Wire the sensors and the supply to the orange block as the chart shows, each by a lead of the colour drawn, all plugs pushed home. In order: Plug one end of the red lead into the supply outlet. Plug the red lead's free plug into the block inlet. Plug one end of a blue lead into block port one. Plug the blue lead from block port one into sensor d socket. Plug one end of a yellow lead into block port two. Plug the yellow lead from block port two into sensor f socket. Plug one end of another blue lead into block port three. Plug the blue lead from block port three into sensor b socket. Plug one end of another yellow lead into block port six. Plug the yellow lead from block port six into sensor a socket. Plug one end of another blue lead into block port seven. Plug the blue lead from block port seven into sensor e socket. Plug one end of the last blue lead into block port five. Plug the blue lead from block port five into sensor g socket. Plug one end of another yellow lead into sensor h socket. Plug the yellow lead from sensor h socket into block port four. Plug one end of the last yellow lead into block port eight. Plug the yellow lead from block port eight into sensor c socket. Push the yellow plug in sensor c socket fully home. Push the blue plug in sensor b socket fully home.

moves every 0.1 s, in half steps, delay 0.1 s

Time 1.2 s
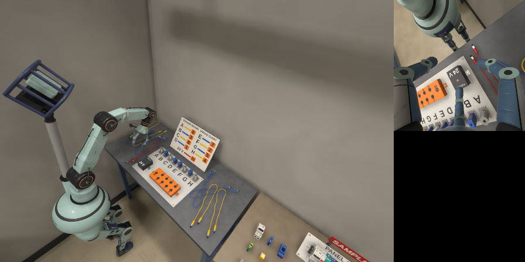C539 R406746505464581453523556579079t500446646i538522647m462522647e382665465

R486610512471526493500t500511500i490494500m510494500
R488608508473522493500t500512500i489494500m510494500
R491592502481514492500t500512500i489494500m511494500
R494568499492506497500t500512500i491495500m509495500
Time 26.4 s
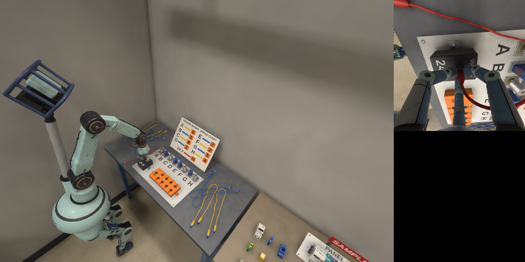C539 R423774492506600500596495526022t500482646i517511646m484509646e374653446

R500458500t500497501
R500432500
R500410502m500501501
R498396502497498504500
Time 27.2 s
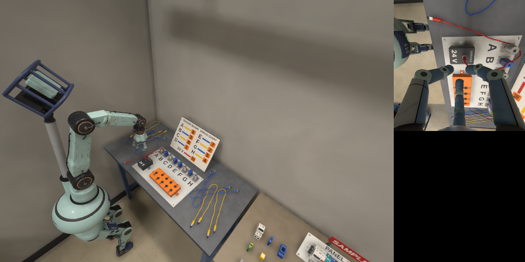C539 R415744493489599490594514532027t500479647i519511646m481511647e368649440

R408510524474480554500
R410532522478482553500
R421556518481482549500
R445582512484486542500
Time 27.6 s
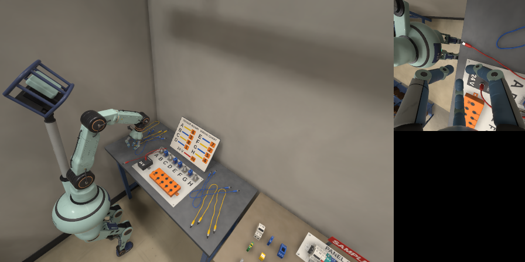C539 R395750497457585470576552539027t500479647i519511646m481511647e376657454

R464600510489490535500
R477602504493492527500
R486594501496494520500
R490574500498496512500
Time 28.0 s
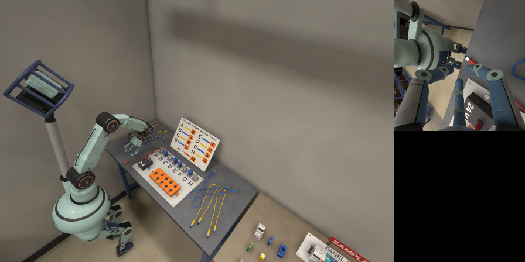C539 R389771498442572461560570540027t500479647i519511646m481511647e386670468

R492556497
R494538497
R496524497
R498512498
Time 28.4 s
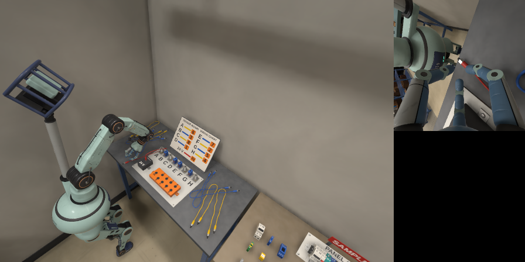C539 R388780498441570460558571540027t500479647i519511646m481511647e388675472

R500504500
hold
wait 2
R485514491500496500500
R472530485500494500500
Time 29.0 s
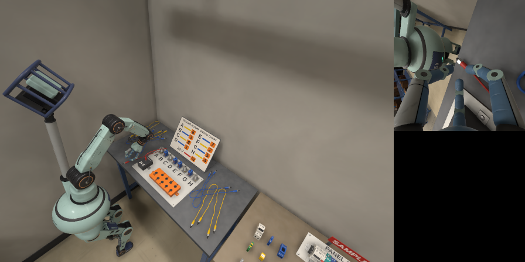C539 R388781497442571460558571540027t500479647i519511646m481511647e388675473

R478532488
R489528494
R494524497
R496520497
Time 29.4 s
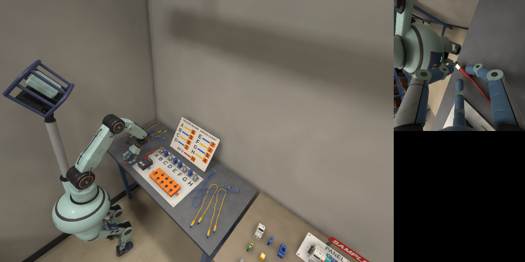C539 R383787495443571458557571541027t500479647i519511646m481511647e388677475

R496516497
R496512497
Ri500501501
Ri500503502
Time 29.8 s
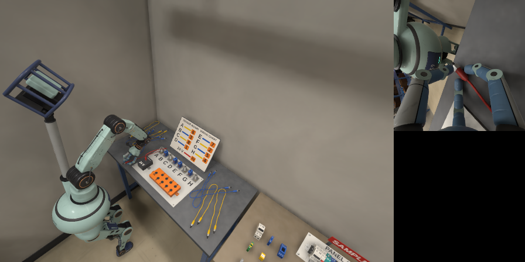C539 R383790495443571459557571541024t500479647i518508645m482508646e389678475

Rm499505501
Ri501505502
Rt500497500i490497501m510497501
Ri484494495m516494495
Rt500497500i486495495m514495495
Ri490500496m510499496
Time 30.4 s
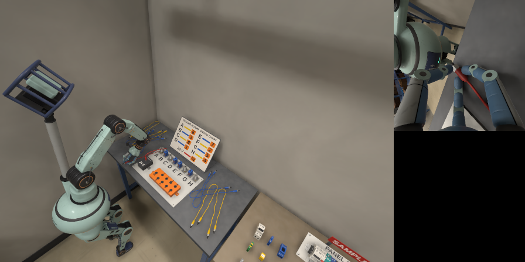C539 R383790495443571459557571541017t500476647i512504646m487504646e389678475

Rm510501496
Ri490502497
hold
hold
hold
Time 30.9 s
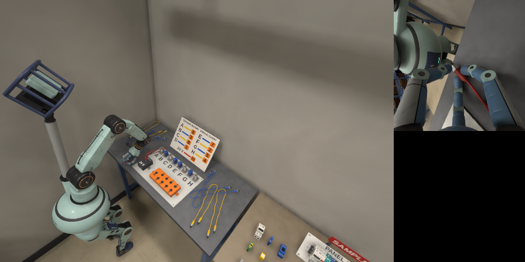C539 R383790494443571459557571541018t500475647i512504646m487504646e389678475

hold
R500490500
R500476500
R500458500
R500440500
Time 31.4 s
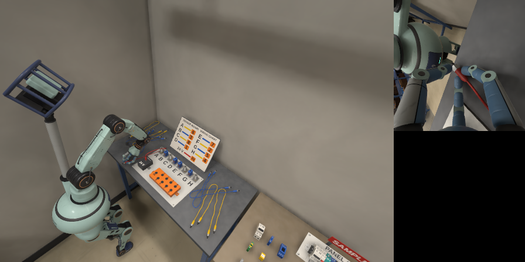C539 R383787495443571459557571541019t500475647i512506647m488505646e387675473

R500416500501502494500
R502394500500506488500
R504384501499510482500
R509382504498512477500
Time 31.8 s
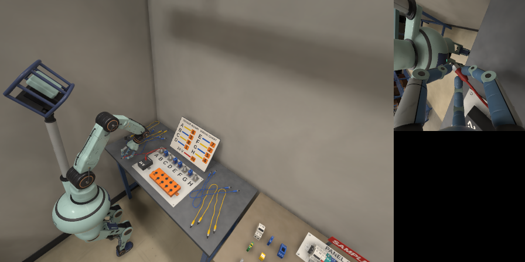C539 R383767495446575461564566540019t500475647i512506647m488505646e379662462

R519380508498514475500
R528380513500514476500
R540382516501514474500
R549386519499514473500
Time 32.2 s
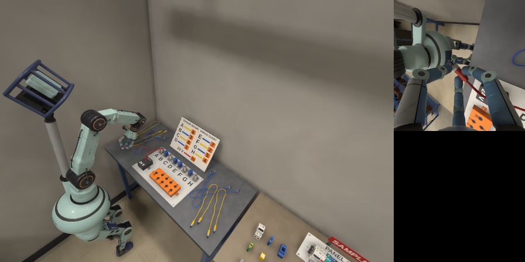C539 R388741497458585467579552533019t500475647i512506647m488505646e370653450

R554392518499514473500
R558396515499514473500
R559398509499514473500i495499498
R560396503499516471500m504499498
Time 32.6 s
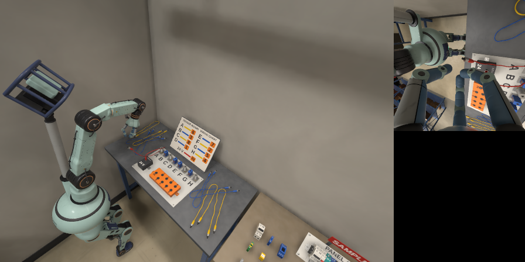C539 R401717500473592471591534523012t500475647i506506645m494505644e369652447

R561398491500516469500
R561400479500516469500
R560402462500516467500
R560412448501518464500
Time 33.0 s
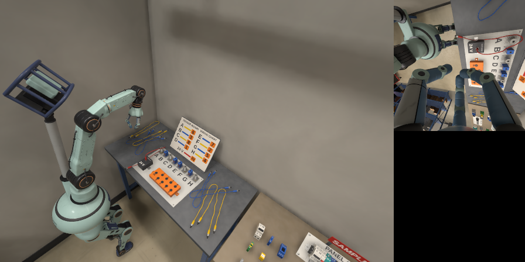C539 R414694497491596474598513512012t500475647i506506645m494505644e368651445

R563442434499522459500
R562480428500522457500
R554526439499518463500
R546560452500516469500
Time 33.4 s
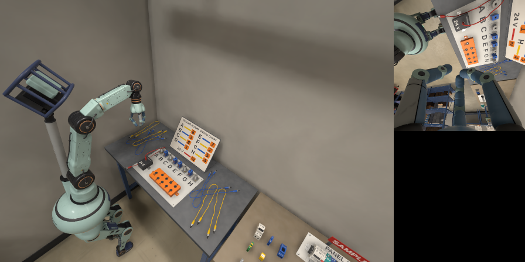C539 R426684485512596475599487497012t500475647i506506645m494505644e364648437

R538584462499512473500
R534596468498512475500
R529604473500510478500
R529612475502510480500
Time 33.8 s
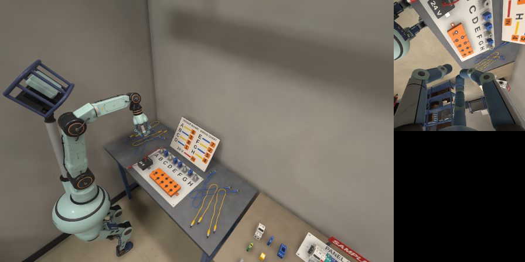C539 R436703475530591472593465486012t500475647i506506645m493505644e357645429

R527616476502510480500
R526618480500510478500
R524622482500512478500
R519624483500512476500
